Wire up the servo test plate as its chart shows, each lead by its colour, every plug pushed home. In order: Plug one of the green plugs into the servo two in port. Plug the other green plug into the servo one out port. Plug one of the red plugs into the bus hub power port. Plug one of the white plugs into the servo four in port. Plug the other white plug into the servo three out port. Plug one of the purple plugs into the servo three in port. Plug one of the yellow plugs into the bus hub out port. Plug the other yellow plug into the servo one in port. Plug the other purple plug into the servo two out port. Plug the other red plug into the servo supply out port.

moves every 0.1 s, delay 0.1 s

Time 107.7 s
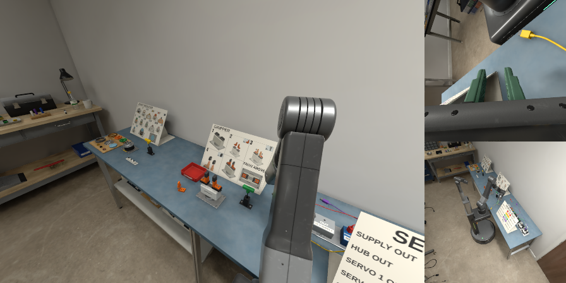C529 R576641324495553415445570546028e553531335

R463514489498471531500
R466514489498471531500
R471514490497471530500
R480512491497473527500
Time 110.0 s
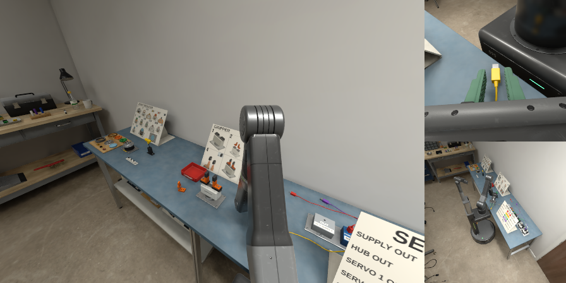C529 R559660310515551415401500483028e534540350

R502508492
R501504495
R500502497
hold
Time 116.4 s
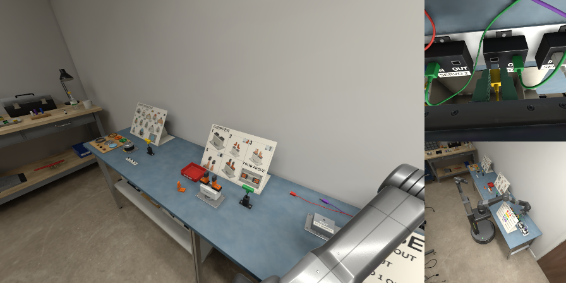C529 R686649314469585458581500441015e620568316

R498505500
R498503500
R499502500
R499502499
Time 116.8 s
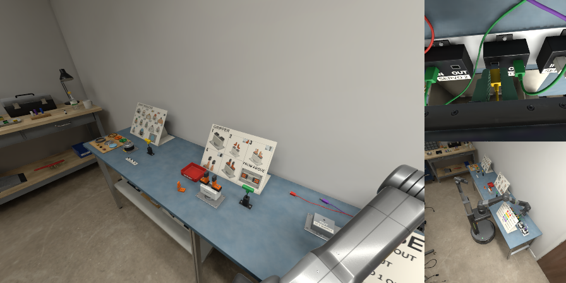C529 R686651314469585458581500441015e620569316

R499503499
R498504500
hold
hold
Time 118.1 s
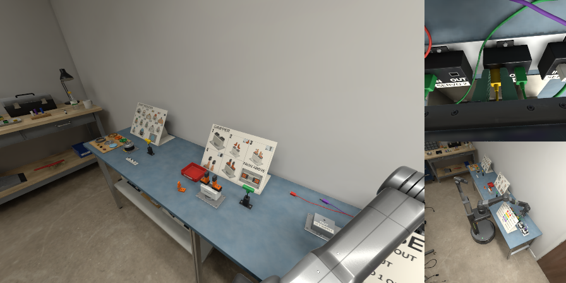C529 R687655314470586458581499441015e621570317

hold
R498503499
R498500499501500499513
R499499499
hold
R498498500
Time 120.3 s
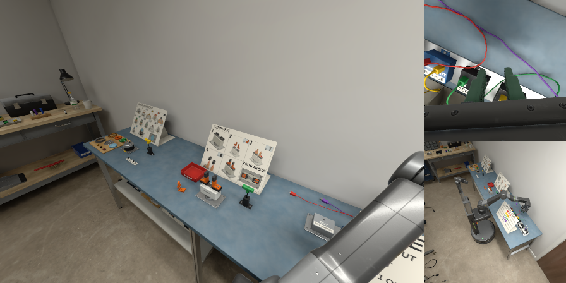C529 R690636342481596520598520496028e614555310

R478500543526477502500
R464503543524477505500
R455504543523477507500
R451504542524478507500
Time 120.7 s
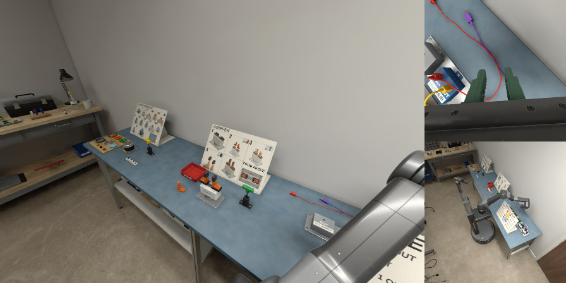C529 R679637359467585542593520532028e613555311

R451506539526481507500
R455507534526485506500
R463508528524490504500
R477508518518495502500
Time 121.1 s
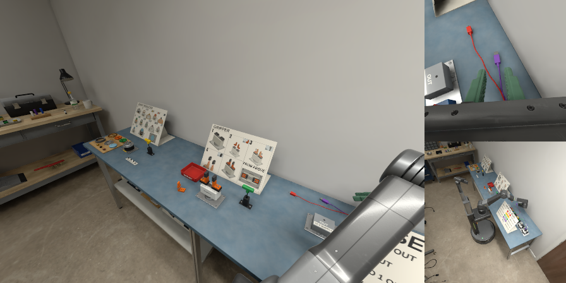C529 R660640375448562559579508561028e613556314

R489507509512498501500
R495504503
R497502500
hold
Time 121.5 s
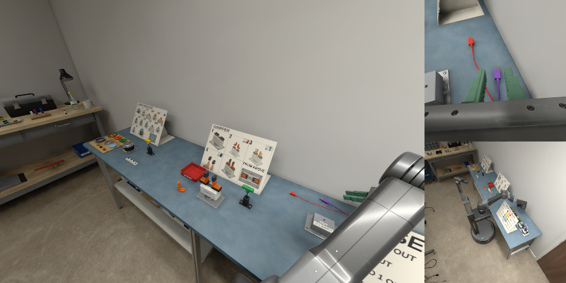C529 R656642379446552566577500564028e614558315

hold
hold
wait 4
R489508511501502500500
R480516522501505500500
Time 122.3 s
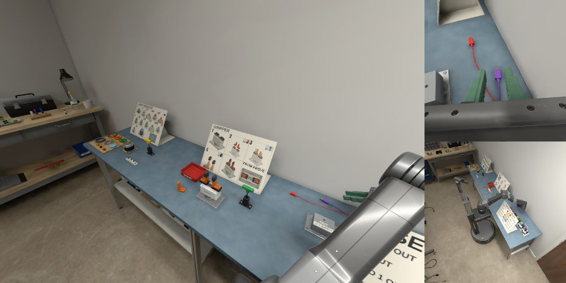C529 R655643380446552566577500563028e614558315

R480521523500506500500
R486523517500505500500
R491525510500504500500
R494525507500504500500
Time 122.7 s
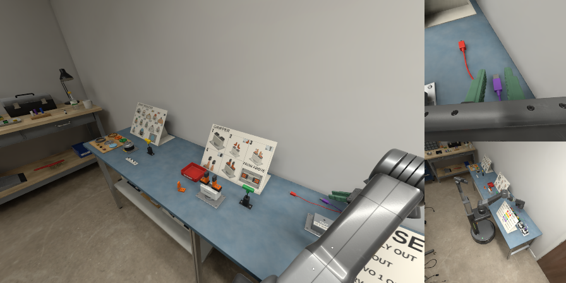C529 R648653389451551570582500557028e612559319

R495523504
R497520502
R498515500
R498509500
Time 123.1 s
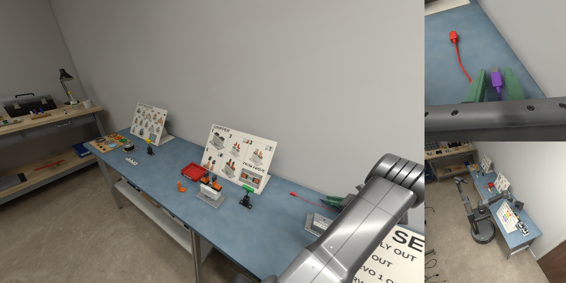C529 R647663390453551572584500555028e615564322

R498504500
R499501500
hold
hold
R499499499500500500472
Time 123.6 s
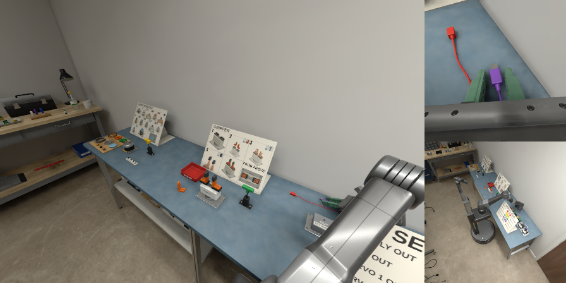C529 R647665391453551572584500555028e615566323

hold
hold
hold
hold
hold
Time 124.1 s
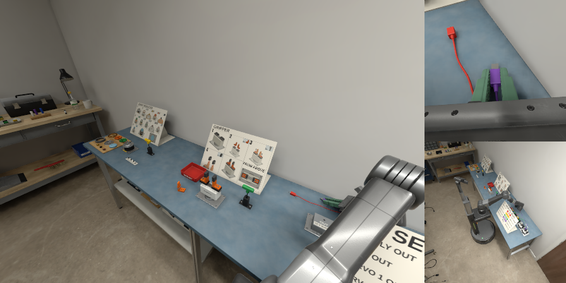C529 R647665390453551572584500555015e615566322

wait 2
R500493499
R503485496
R511469490498500498500
R519456484494501496500
R524452478488501491500
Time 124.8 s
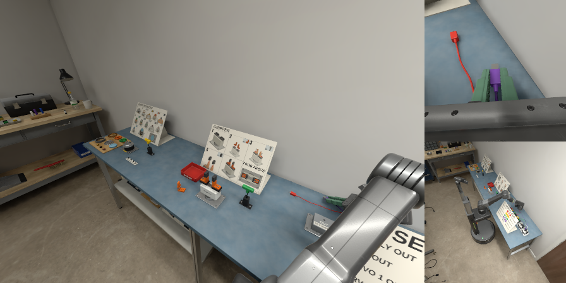C529 R651656387454554571584500555015e612558318

R528454475483503487500
R531458470478507488500
R531464463474513492500
R529472458474521500500
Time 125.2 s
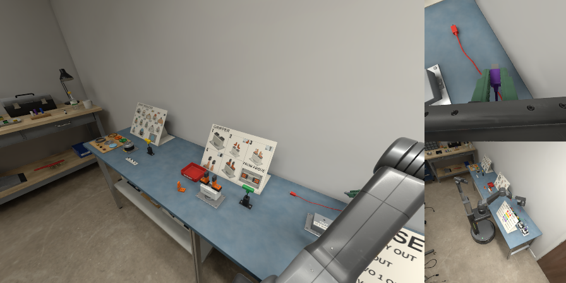C529 R662638377467575558587500550015e605548314

R525478454475528507500
R519485454475529510500
R512490456474527512500
R506495459472525511500
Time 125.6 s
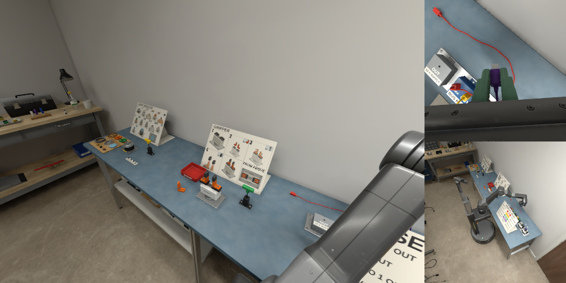C529 R674628357477591535597520511015e603543310

R502499462471522508500
R498504464469518505500
R495509464468516503500
R492518465468515501500
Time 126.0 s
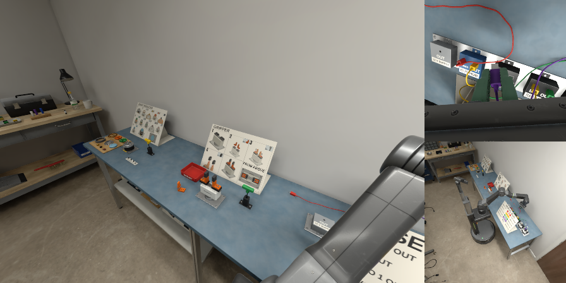C529 R675628338472596498589526463015e606548313

R490526466469513499500
R491537473474509499500
R493543483481504499500
R495535491489501499500
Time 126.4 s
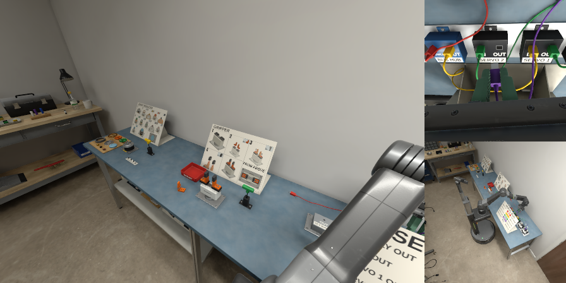C529 R672638326469589467581507442015e609553317

R497521497495500499500
R498510499
hold
hold
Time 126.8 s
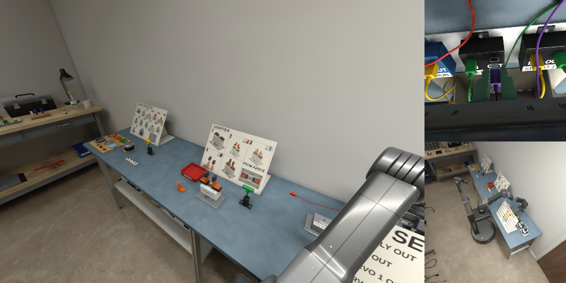C529 R671650323469585458581500441015e611559321

hold
R498501500
R498504500
R499504500
R499503500
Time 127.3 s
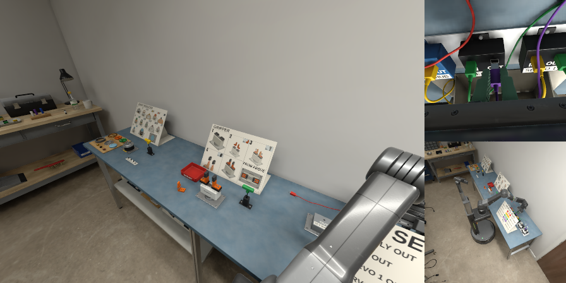C529 R671651324469586458581500441015e612559321

R498502500
R498503500
R499504500
R499504499
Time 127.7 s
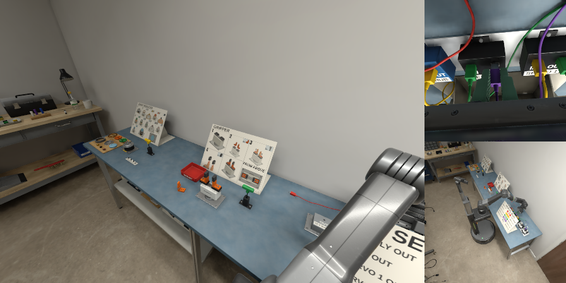C529 R671652324469586458581500441015e612560321

R499503500
hold
R499501500501500500500
hold
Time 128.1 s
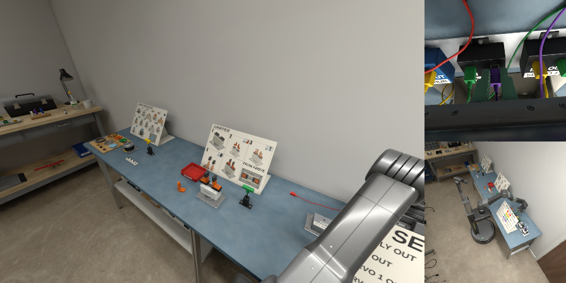C529 R671653323469585458581500441015e612560321

R499501500
R499504500501500499500
R499508500
R499510500502500498500
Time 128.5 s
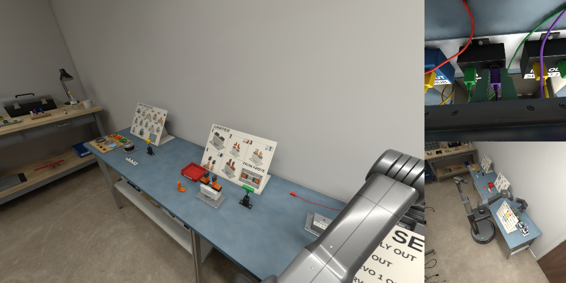C529 R672654324469586459581500441015e613561321

R498511500
hold
R499508500
hold
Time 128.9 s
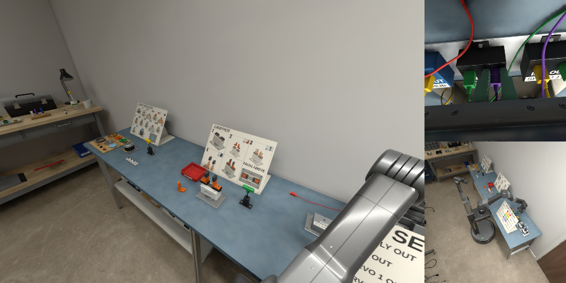C529 R672655324470586459581500441015e613561322

hold
R499503500
R499500500502500499513
R499499500
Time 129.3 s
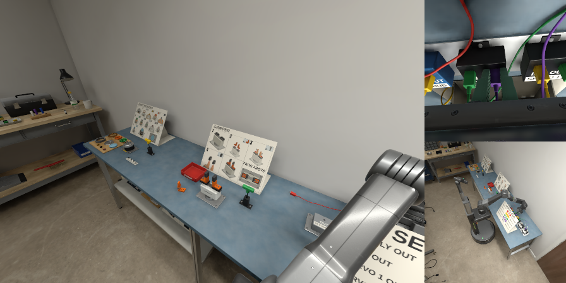C529 R671655323470586459581500441015e613560321

hold
hold
hold
hold
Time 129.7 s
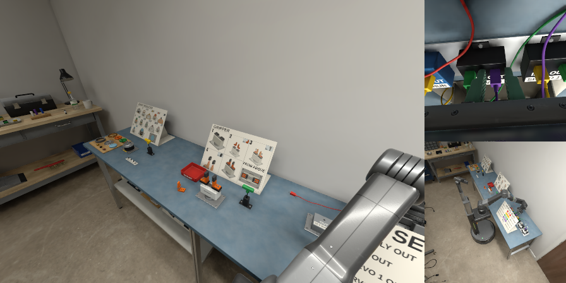C529 R671655323470587460581500441028e612560321

hold
hold
R499493501
R500487502
R501483502
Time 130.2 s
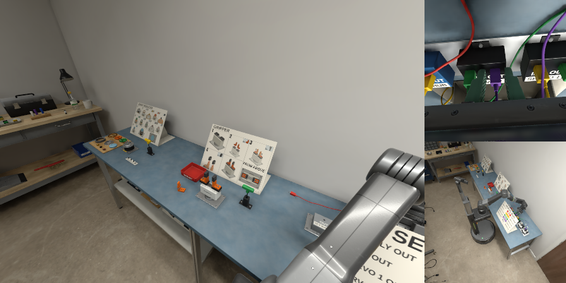C529 R671654324471587460581500441028e612559321

R500480503501499500500
R500470508506495500500
R498461515512489501500
R490459527518483502500
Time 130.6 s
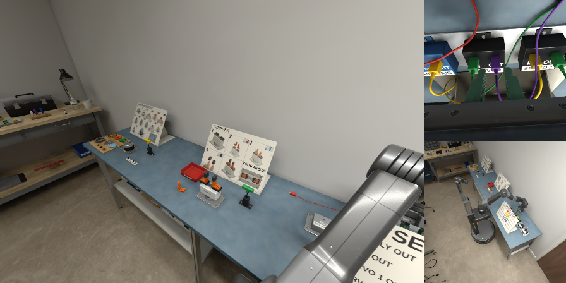C529 R672642327473589464584504446028e607552318

R481464540522478503500
R473474548523475505500
R469484552523474506500
R466493553523474507500
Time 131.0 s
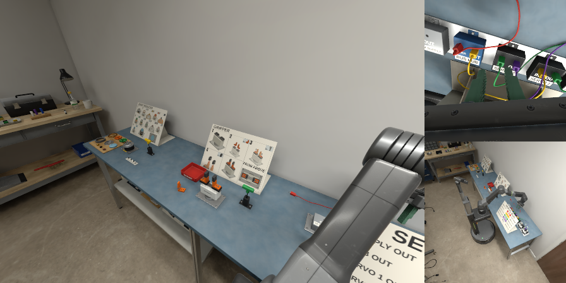C529 R665630342476596483595520476028e599543318

R464499552523474507500
R461504551523475507500
R459506549523477507500
R456509546522478507500
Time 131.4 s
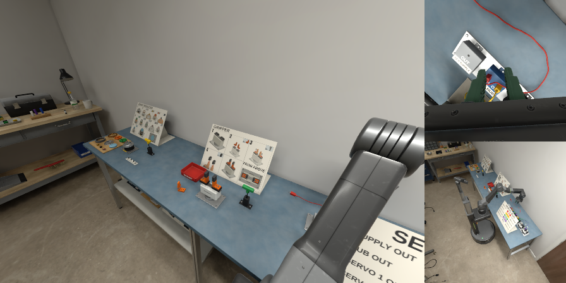C529 R650629366469595506593529524028e592539321

R455512543522479507500
R454515541523480507500
R454516539523482506500
R458518534523486505500
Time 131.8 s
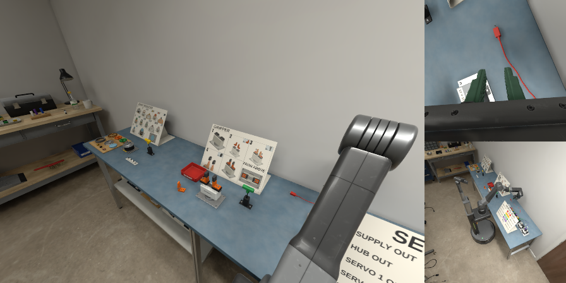C529 R631634385455586524575523562028e588540326

R464519528522489504500
R478517518517493502500
R490513508511497501500
R497507502506500501500
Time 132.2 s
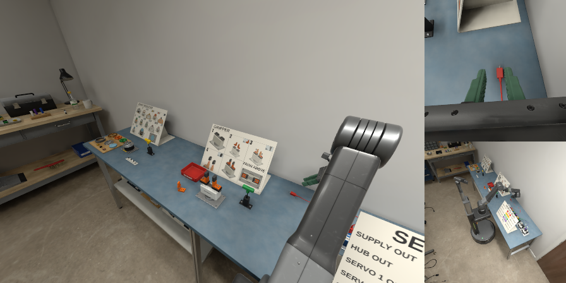C529 R616641398445573540562504578028e588542329

hold
hold
R494508503500501500500
R490516506
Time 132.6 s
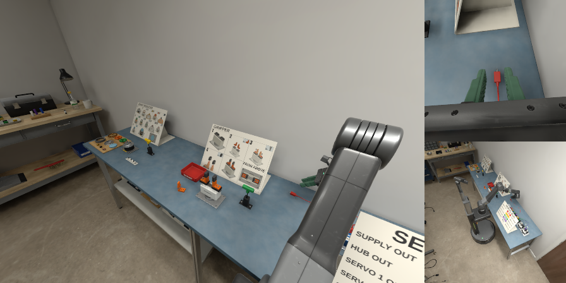C529 R615643399444571544562500578028e589543330

R491521506500501500500
R494524504500502500500
R495525503500502500500
R496525502
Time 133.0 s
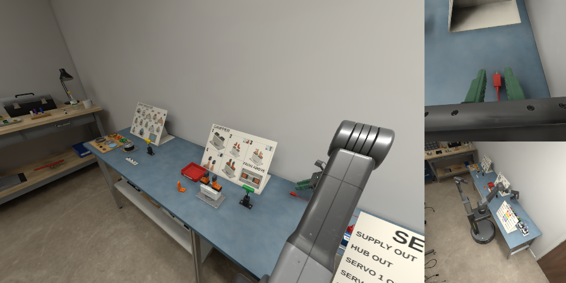C529 R612652402445571545564500577028e589546333

R498523501
R499520500
R499515499
R499510499
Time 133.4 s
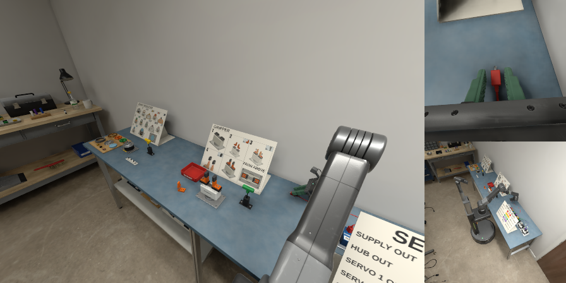C529 R611663402445571545564500577028e592552337

R499504499
hold
hold
hold
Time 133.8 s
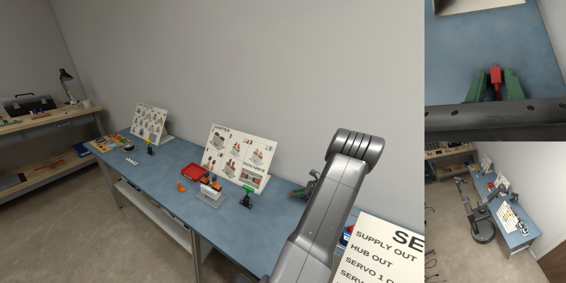C529 R611665402446571545564500577028e593554338

hold
hold
R500499499
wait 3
R499499500500501500472
hold
hold
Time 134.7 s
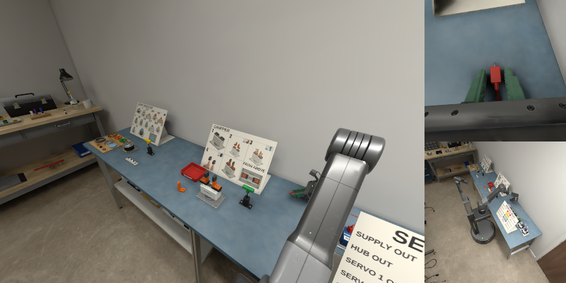C529 R611665402446571546565500576028e593553338

hold
hold
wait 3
R501494498
R503488496500500498500
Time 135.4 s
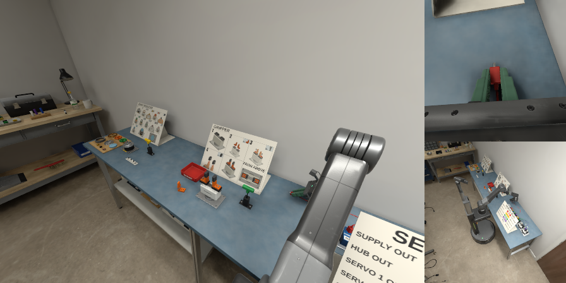C529 R611665402446571546565501576015e593553338

R506486494496501490500
R508486492491503481500
R508485488490504475500
R509484483490505472500
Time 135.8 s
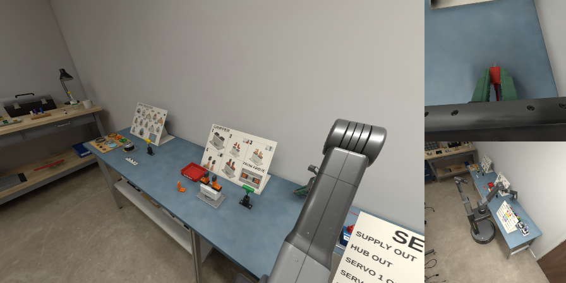C529 R614659399462583540566494574015e587546335

R511483479492504471500
R511481475494502470500
R510480472496499471500
R508478471496497473500
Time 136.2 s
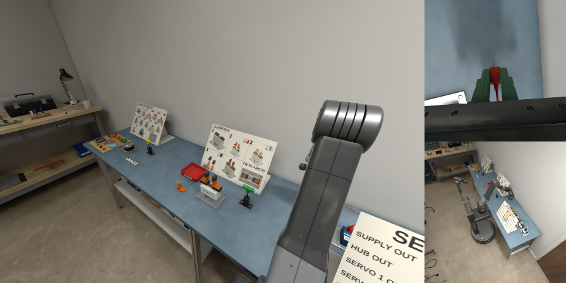C529 R619652389503595532563474573015e571532328

R505480470495495477500
R503483470492493481500
R502489470488492484500
R501494470485492486500
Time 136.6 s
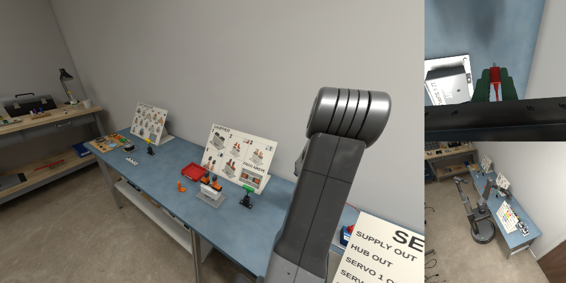C529 R622644377531592524545464582015e560523319

R501499471482493486500
R502503472480493485500
R502507474480493484500
R502509478481492484500
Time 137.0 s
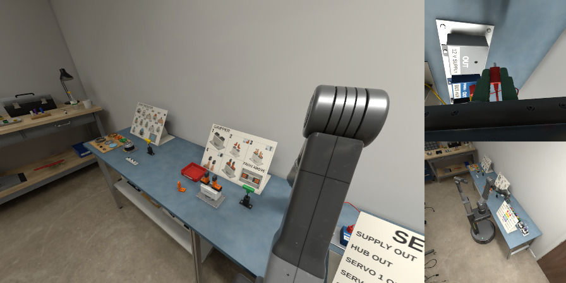C529 R622645364549587502529481594015e558522318

R502509484484491485500
R502509489488491486500
R502506494492493490500
R501503498496495494500
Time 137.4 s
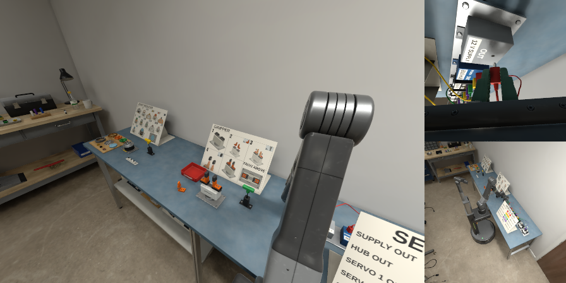C529 R623649358567573492514498599015e561526325

hold
R500500499
R500500499500500500500
hold
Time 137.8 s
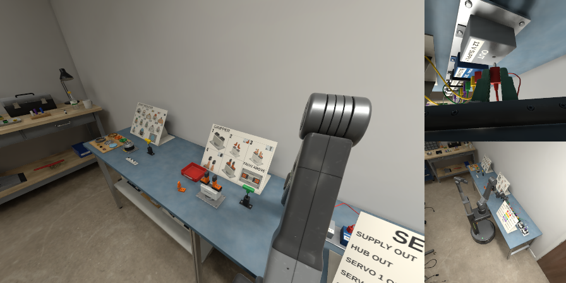C529 R624649358570571492511500599015e562527327

hold
R499502499
R499505499
R499505499
R500504499
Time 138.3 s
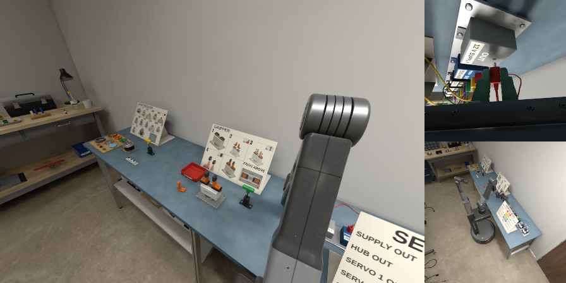C529 R623651358570571492511500599015e563529328

R500503499
R499503499
R499504499
R499505499
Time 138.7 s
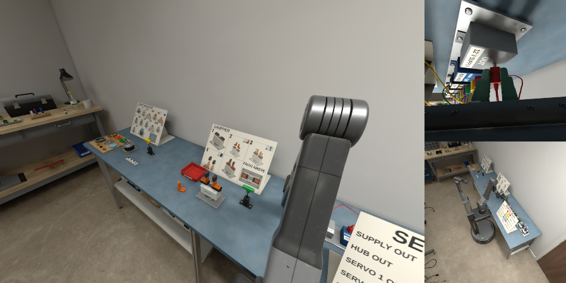C529 R624652358570571492511500599015e563529329

R499504499
hold
hold
R500505499500500502500
R500508499500500503500
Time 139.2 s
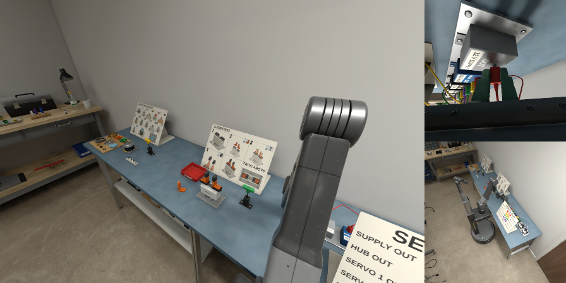C529 R624653358571570492511500599015e564530330

R500510499500500503500
R500511499500500503500
R500508499
hold
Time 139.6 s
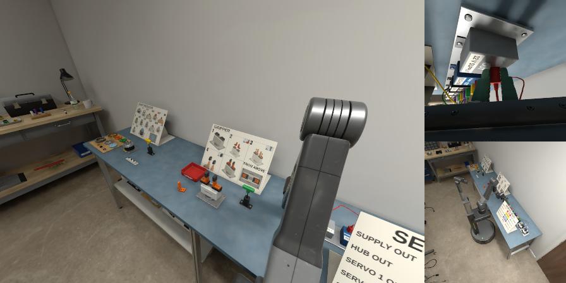C529 R624655358570571492511500599015e565531331

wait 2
R500504499
R499500499500500503513
R499499499
hold
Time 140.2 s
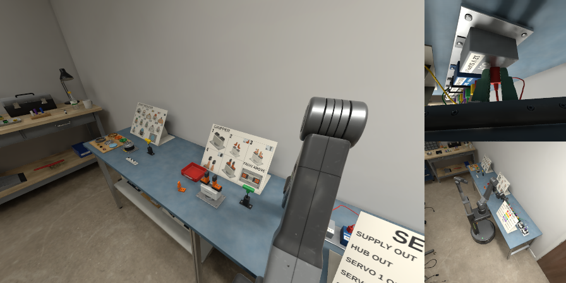C529 R624654358569572492511500599015e564530330

hold
hold
hold
hold
